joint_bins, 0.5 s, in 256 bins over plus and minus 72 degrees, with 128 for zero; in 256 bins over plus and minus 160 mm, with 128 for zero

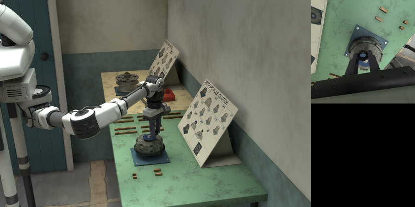R joints 60 99 -79 100 101 -98 -88, 736 -78 136, 1 0 -100, -77 -64 -1, 25. Torso joints 612. Base. Camera 483 -1480 848, 17 91 -38, 98 -18 -1

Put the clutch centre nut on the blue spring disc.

128 127 131 132 128 126 95 27 128 128 128 128
